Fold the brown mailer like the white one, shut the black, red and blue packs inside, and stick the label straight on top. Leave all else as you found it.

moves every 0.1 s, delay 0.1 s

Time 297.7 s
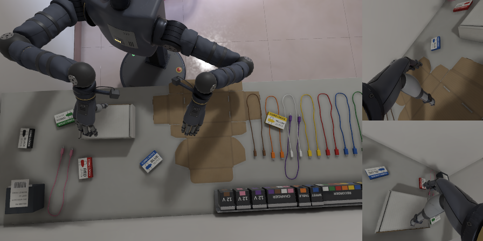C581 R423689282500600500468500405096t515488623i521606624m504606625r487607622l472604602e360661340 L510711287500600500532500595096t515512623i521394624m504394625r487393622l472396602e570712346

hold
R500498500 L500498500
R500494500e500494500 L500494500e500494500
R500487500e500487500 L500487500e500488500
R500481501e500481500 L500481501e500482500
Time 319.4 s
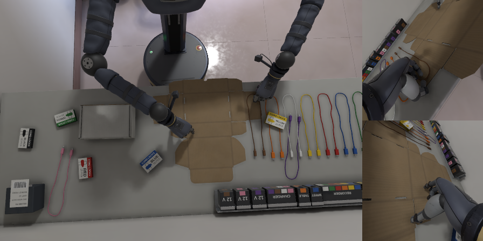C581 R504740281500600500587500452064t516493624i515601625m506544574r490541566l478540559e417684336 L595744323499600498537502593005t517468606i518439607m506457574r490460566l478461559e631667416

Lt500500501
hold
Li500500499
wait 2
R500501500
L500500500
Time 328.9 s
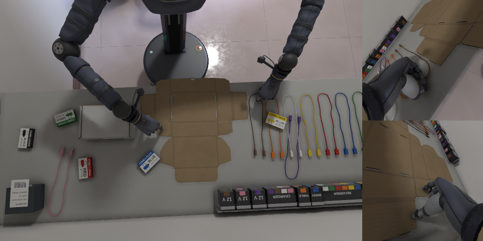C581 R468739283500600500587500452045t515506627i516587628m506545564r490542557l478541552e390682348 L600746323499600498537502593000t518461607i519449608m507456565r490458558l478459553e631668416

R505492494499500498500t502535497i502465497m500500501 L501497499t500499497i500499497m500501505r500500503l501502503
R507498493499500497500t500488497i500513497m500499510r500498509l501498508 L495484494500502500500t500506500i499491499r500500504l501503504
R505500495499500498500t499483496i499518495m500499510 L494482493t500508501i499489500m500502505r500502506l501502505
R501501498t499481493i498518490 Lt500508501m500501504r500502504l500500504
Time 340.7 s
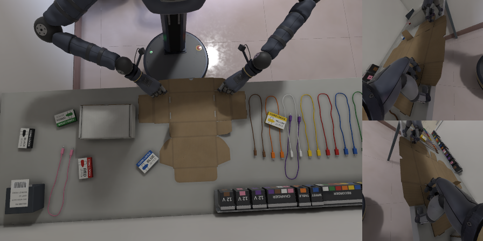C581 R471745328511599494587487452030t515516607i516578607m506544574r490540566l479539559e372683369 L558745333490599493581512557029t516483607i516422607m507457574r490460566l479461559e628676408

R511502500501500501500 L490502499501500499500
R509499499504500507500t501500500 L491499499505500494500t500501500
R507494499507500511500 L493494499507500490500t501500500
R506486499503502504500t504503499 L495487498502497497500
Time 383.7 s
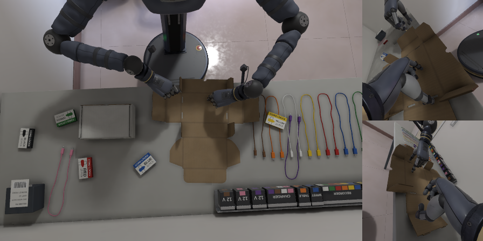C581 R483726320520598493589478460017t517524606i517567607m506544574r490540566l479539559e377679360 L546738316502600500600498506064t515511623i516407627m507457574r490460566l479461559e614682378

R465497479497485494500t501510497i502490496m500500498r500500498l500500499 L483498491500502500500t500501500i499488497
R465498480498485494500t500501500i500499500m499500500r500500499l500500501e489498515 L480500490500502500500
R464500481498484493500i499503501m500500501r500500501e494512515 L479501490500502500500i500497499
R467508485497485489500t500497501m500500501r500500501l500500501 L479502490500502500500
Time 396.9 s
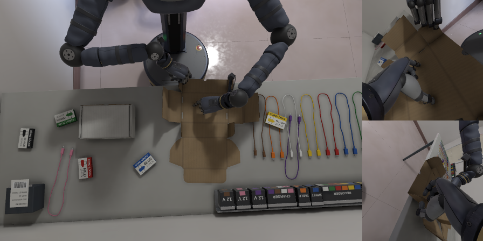C581 R500734337500593463600500500008t517530605i518564607m506543573r490540565l479539559e397683345 L533742309501600499600499500070t516510623i516392623m507457574r490460566l479461559e604686368

Rt500502500i500497499m500500499r500500499l500500499
Rt500501501i500498501m500500502r500500501l500500501 Li500497498
Rt500504501i500496501m500500501 Li500497498
Rt500504501i500496501 Li500497498
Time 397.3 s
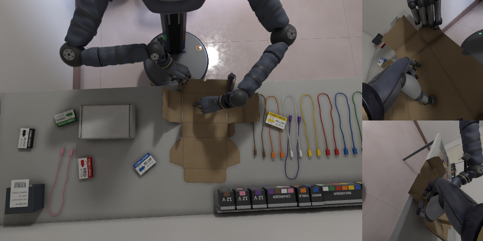C581 R500734337500593463600500500005t517532606i518560607m506543574r490540566l479539559e397684345 L533742309501600499600499500071t515510623i515392623m507457574r490460566l479461559e604686368

Rt500504500i500495500 Li500497498
Ri501495500 Li500497498
Rt500502500i501495500 Li500497498
Rt500502500i501495500 Li500497498
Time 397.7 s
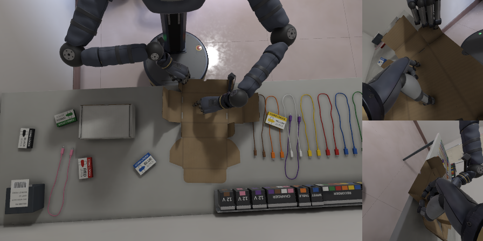C581 R500734337500593463600500500000t517536607i519555608m506543574r490540566l479539560e397684345 L533742309501600499600499500071t515511623i515392623m507457574r490460566l479461559e604686368

Rt500503500 Li500497498
Rt501504497i501495497m500500499r500500499l500500499
Rt502511492i502489491m500500497r500500497l500500497
Rt503517488i504484487l501500497
R500499497t502516489i503484487m500500497r500500497
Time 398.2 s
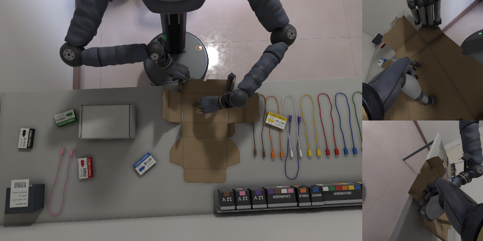C581 R500735337500593463600500500000t518538606i519553607m506544572r490540563l479539557e397684345 L533742309501600499600499500071t515511623i515392623m507457574r490460566l479461559e604686368

R501492487t502517489i504482487m500500497r500500497l501501498
R503485475i504483488m500500497l501500498
R504486467m500500497r500500497l500500498 Lt500497501
R504490464t501518488m500500497r500500497l500500498
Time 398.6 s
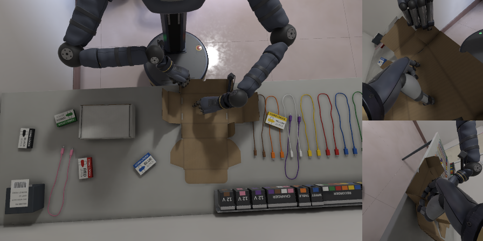C581 R501731329500593463600500500000t519537606i519551607m506545569r490540561l479540555e398679342 L532742308502600499600498500071t514510623i513392622m507457574r490460566l479461559e603686367

R504497462 Li504498499
R503504463m500500497r500501497l500501498
R502513464499501500500 Lt503497501i505499500
R501521467t502514492i502488492 Lt504497501i505499500
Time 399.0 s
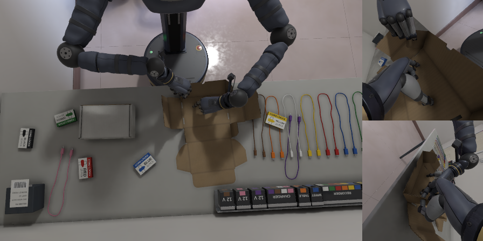C581 R503731313501592462600499500000t515537605i519551607m506545565r490541557l479541552e400676340 L533742308501600499600499501072t512511622i513392622m507457574r490460566l479461559e603686368

R500520479t502505499i501495498m500500501r500500501 Lt505497501i506499500
Rt503499501i500501500l500499501 Lt505497501
Rt503497501i500502500r500499501
R498510501t502496501i499504500 Lt505497501i505499500
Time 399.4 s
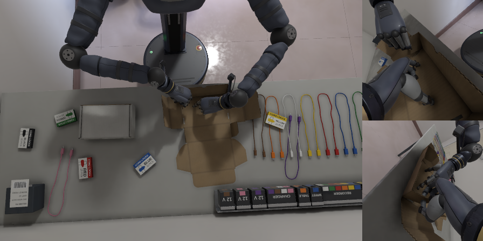C581 R503733309500593462600499500000t517535605i520552607m506545563r491540558l478540553e401677340 L533742308501600499600499501072t514511623i514392622m507457574r490460566l479461559e604686368

Rt501496500i499505500m500500503
Rt500493501i498509501m500497506r500500502l500500503
Rt501496501m500499507r500501505
Rt500500501m500499513l501499503 Lt505497501i505500500
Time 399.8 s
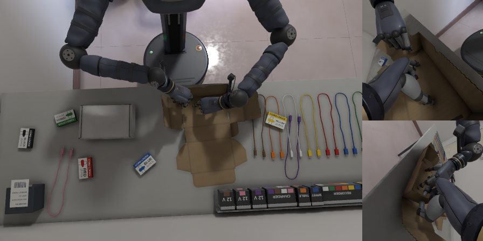C581 R503733309500592462600499499008t517529606i518560608m506544563r491540561l478539555e401677340 L533742308501600499600499501072t514511623i515392622m507457574r490460566l479461559e604686367

Rt500503500i500502500m500500513r500500504l501499503 Li505500500
R498507501t499497500i499506500m500501512 Lt506497500
R497492503t499493501i499508500m500502511r499500502l500500502
R496475500t500493501m500501511e496482497
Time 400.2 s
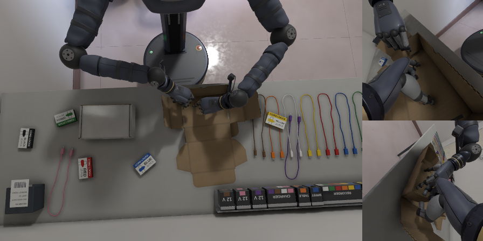C581 R502729310500593463600500499016t517526607i517568608m506544576r490540565l479539558e401676339 L533742308501600499600499500072t515511622i516392623m507457574r490460566l479461559e604686368

R498470485t500497500m500501509r500500501 Lt507498501i504500500
R499477471t500499499m500500502r500500501l500500501
R500489460m500499495 Lt507497501
R501498454m500499493 Lt505497501
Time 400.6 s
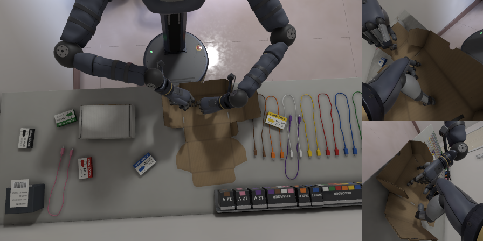C581 R502721297500593463600500499018t517524606i517570608m506544578r490540566l478539560e402668337 L533742308501600499600499500072t517512622i517392623m507457574r490460566l479461559e604686368

R501503453 Li502500500
R501503453 Lt504497500
R501503452 Lt503497500
R501504456 Li501500499
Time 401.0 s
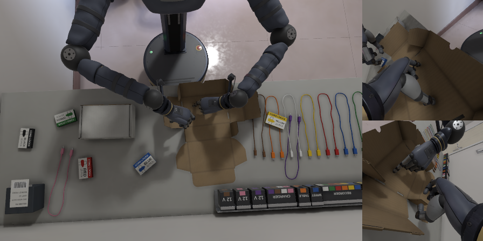C581 R502722277500593463600500500018t517524606i517570608m506544575r490540566l478539560e410669334 L533742308501600499600499500072t517511622i517392623m507457574r490460566l479461559e604686368

R500503472e514500495 Lt504496501
Lt502496501
Li501500500
hold
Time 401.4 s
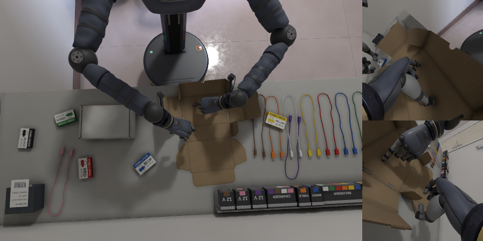C581 R502723272500593463600500500018t517524606i517570608m506544575r490540566l478539560e414669332 L533742308501600499600499500072t516511622i516392623m507457574r490460566l479461559e604686368

hold
Li501500500
hold
R501501500
hold
hold
Li501501500
hold
hold
hold
hold
hold
Li502501500
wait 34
Li502501500
hold
hold
hold
hold
R508501489500494500500 L501510503
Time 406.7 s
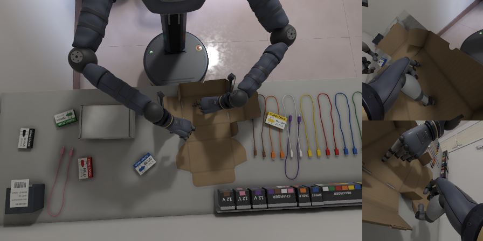C581 R502723272500593462600500499018t517524606i517570608m506544575r490540566l478539560e414669332 L533742308501600499600499500072t516511622i515392623m507457574r490460566l479461559e604686367

R515503480500489500500t501504500i501496500 L501511502
R514513483500491500500t501505500i501495500
R507522491500495500500 L502513502
R501526497t500501499i500498499m500500499 Li501501500
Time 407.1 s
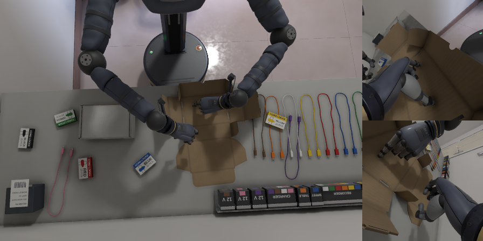C581 R507728267504593463599500511012t518528606i518566608m506543575r490540566l478539560e423674331 L533742308501600499600499500072t516512622i516392623m507457574r490460566l479461559e603686367

R500524498t500506498i501493497m500500497r500500498l501501498 L502514503
R500517498t500499500i500499500m500500499r501500500l501500500
Rt500504499i501495498m500500499r500500499l500501499
Rt500498501i499503501m500500502r500500501l500500501
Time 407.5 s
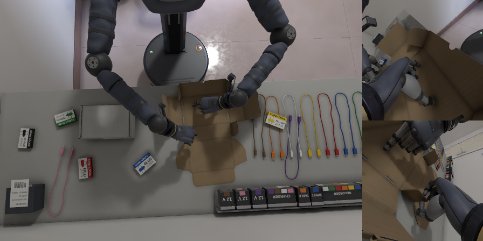C581 R507734266504593463599500512008t518530606i518562607m506543573r491540565l479539559e425678332 L532742308501600499600499500072t516512622i515392623m507457574r490460566l479461559e603686367

Rt500502501i500497501
Rt500503501i500497502
hold
Rt500504500i501495500
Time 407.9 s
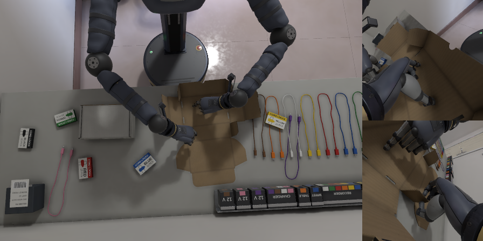C581 R507734267504593463599500512004t518532606i518560608m506543574r490540566l479539559e425677332 L532742308501600499600499500072t516512622i515392623m507457574r490460566l479461559e603686367

R501501499t500503500i501495500
Rt500503500i500495500
Rt500498500i500495500
Rt500500499i500498499
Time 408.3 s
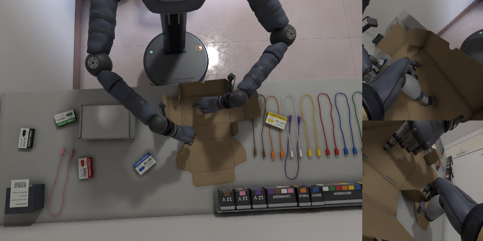C581 R507734267504593463599500512000t518535607i519554608m506544574r490540566l479539559e425677332 L532742308501600499600499500072t516512622i515392623m507457574r490460566l479461559e603686367

Rt501506496i502494496m500500498r500500498l500500498
Rt502516491i503488491m500500497r500500497
R500500501t502519489i503485489m500500497l501500497
R498493511m500500497r500500497
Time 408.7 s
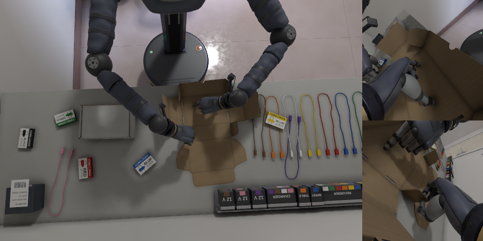C581 R507734267504593463599500512000t518536605i520551606m506544573r490540563l479539557e424677332 L532742308501600499600499500072t516512622i515392623m507457574r490460566l479461559e603686367

R496487522t502519489i503485490m500500497r500500497l501501497e476488502
R495489531t503518489m500500497e472488504
R495494534t503519488i504483488m500500497r500500497l500500498e474491505 Li500501500
R497501536t503519487i504482486m500500497l500500498 L503515501t502496501
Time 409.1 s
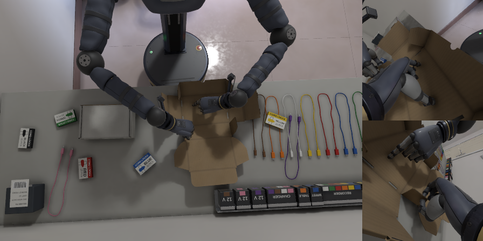C581 R505729276505592462599500512000t517538606i519551608m506544569r490540561l479540555e414673333 L532742309501600499600499499072t516511622i518392623m507457574r490460566l479461559e603686367

R498509535m500500497r500501497l500500498 Li498501500
R498518533 Li497501500
R498523529m500500497l500501498 L503511500t502496501
R499520517t504519488m500500497r499501498 L504493500i497501500
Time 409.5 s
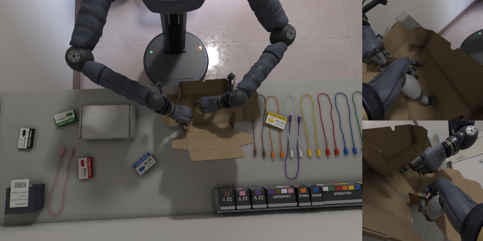C581 R504732292505592462599499512000t517538606i519551608m506544566r490541558l479540552e407674336 L532742309502600499600498499072t516511622i516392623m507457574r490460566l479461559e603686367

R500512505 L507474500501499501500e510486502
L520466501501497507500t500500501
Rm500501499r500502499l500501500 L534473505501496512500t498503501i500499500
L544485507501495516500t498504500i501499500
